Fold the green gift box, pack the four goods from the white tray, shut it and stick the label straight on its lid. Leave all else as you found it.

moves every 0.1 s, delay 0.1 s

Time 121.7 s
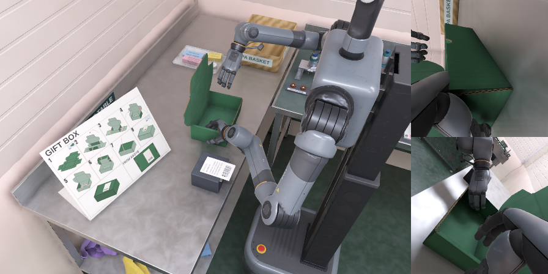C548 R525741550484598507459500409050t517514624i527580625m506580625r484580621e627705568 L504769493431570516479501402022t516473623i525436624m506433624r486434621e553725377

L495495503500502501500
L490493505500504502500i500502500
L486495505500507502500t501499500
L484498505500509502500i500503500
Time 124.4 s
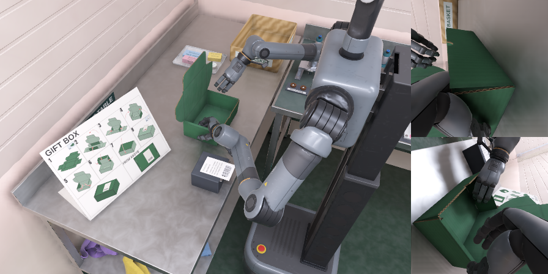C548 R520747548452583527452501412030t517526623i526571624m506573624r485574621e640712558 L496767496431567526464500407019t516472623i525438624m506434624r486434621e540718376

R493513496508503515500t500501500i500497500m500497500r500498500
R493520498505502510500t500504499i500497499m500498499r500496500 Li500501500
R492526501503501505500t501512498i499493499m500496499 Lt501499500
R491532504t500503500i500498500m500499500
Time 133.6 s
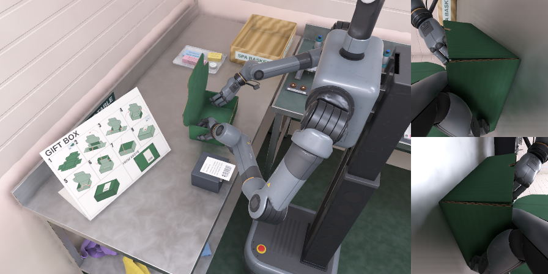C548 R511769549431567528463500407016t517532624i525563624m506565624r486566621e636711560 L494768496429568520473499404010t516467623i525440624m506441624r486442621e544722380

hold
R500500502t500497500i500502500m500501501r500501500
R502490501t500497500i500503500m500503501r500503500
R505477499t500497500
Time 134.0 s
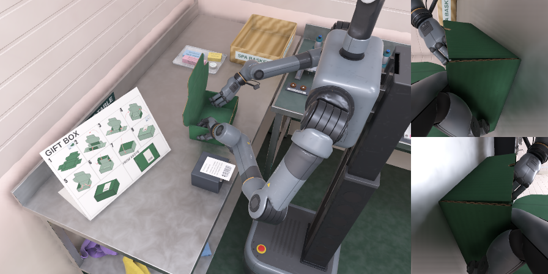C548 R511768549431567528463500407025t517526624i525567624m506568624r486568621e636711560 L494769496429568520473499404010t516467623i525440624m506441624r486442621e544722380

R508464497e513489504 L500504499
R509458496t500498500i500502500m500502500r500502500
R508464498498501496500t500493500i501507500m500507500r499507500
R507475502496501491500t500490500i501510500m500510500r499510500
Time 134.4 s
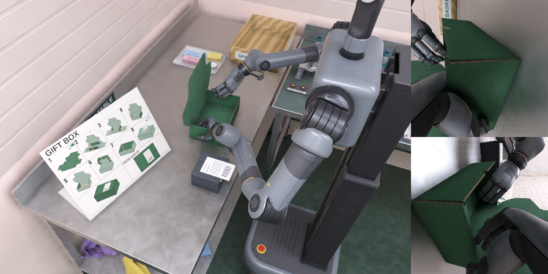C548 R515753548431568527464500407031t517523624i526570625m506571625r485571621e641707562 L494769496429568520472500404009t516466623i525440624m506441624r486442621e543722380

R505485505494502488500t500491500
R504490506494502486500
R505492506493502485500r500501500
R505492506493502484500
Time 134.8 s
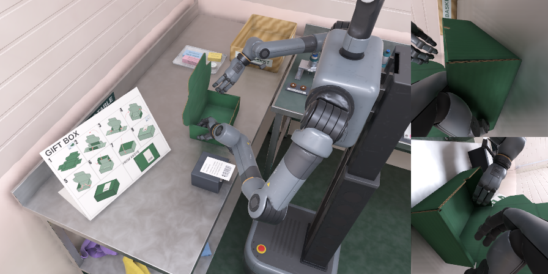C548 R518746550446581522461499408049t517514624i527579625m506580625r484580621e639701567 L494769496429568521472500404009t516466623i525440624m506441624r486442621e543722379

R505493506493502484500
R504493507493503485500
R505493507493503485500
R505493507494502485500
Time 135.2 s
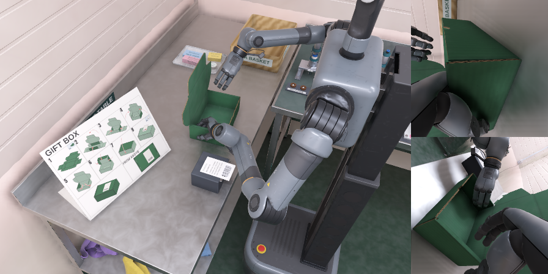C548 R521744552467593514458499409050t517514624i527580625m506580625r484580621e633696572 L494769496429568521472500404009t516466623i525440624m506441624r486442621e543721379

R504493506495502487500
R503495504495502490500
hold
R500499500499500498500
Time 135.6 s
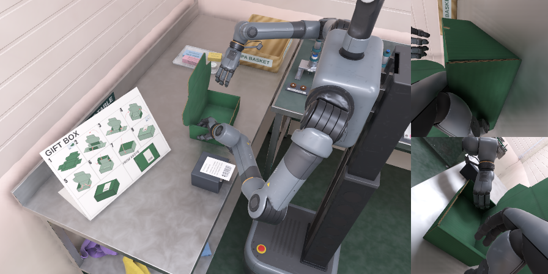C548 R523742554484598508455500411050t517514624i527580625m506580625r484580621e628694575 L494769496429568521472500404009t516466623i525440624m506441624r486442621e543721379

hold
hold
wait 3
R501499498
hold
